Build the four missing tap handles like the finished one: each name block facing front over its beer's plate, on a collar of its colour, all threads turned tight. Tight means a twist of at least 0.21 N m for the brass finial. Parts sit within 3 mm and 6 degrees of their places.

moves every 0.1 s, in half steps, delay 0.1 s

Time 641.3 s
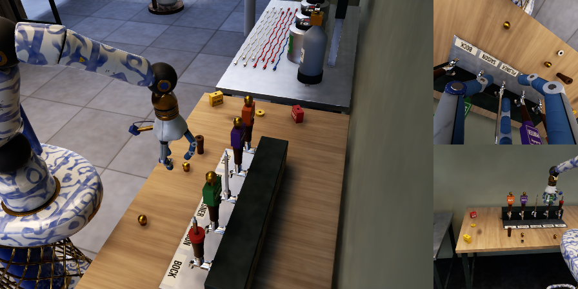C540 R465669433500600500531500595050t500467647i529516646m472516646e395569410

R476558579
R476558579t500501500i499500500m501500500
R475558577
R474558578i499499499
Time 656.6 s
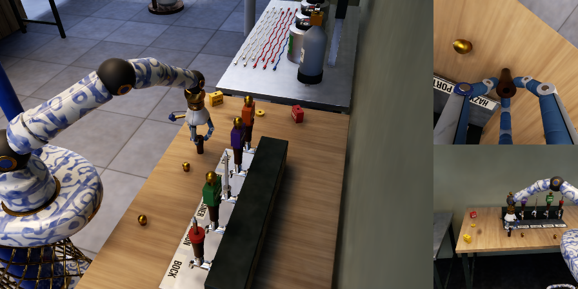C540 R475716510500600500531500595029t500478646i520511646m481510646e432614453

R508438479
R512424461m510495496
R516420448
R520422443
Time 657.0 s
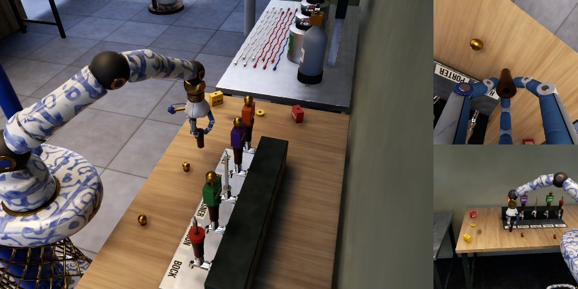C540 R477704505500600500531500595028t500478646i520511646m482510646e430606448

R521422441
R519422440
R519424440
R519424440
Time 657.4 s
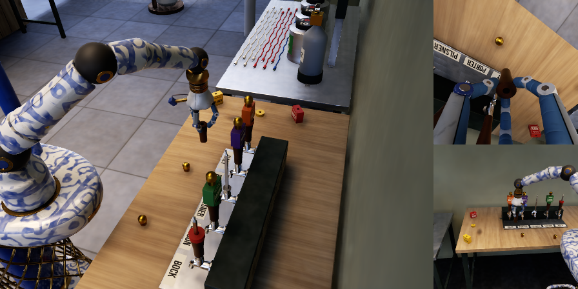C540 R481686492500600500531499595028t500478646i520511646m481510646e427596438

R520424439
R519424440
R521424441
R521424441
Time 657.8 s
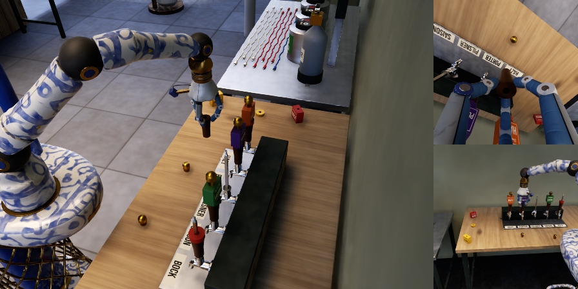C540 R486667477500600501531499595028t500478646i520511646m481510646e422588429

R519424440
R520426439
R522430435
R524438430
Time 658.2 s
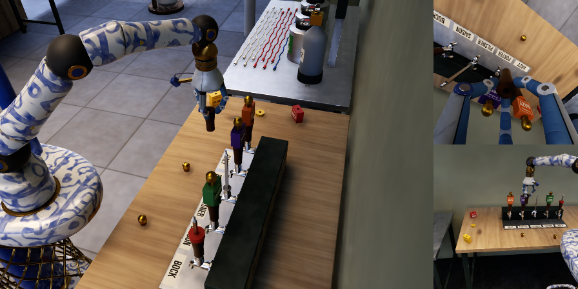C540 R491650464500600501531499595028t500478646i520511646m481510646e420585423

R527452420
R530468412
R530482412e513512464
R528488416e514514467
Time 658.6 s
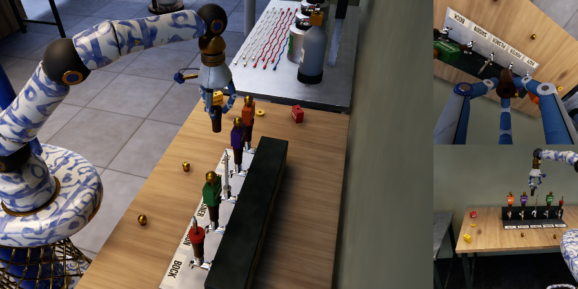C540 R496641448500600501531499595028t500478646i520511646m481510646e421586419

R523492433e511516476
R515496454
R508498477
hold
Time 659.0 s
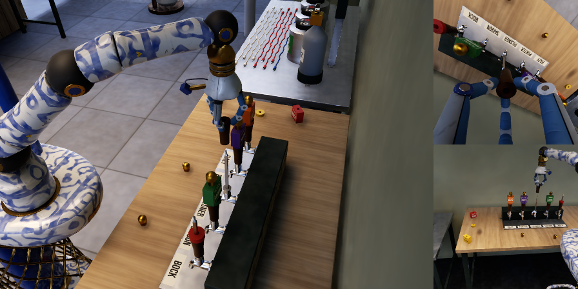C540 R501640433500600501531500595028t500478646i520511646m481510646e423589413

hold
hold
hold
R500514500
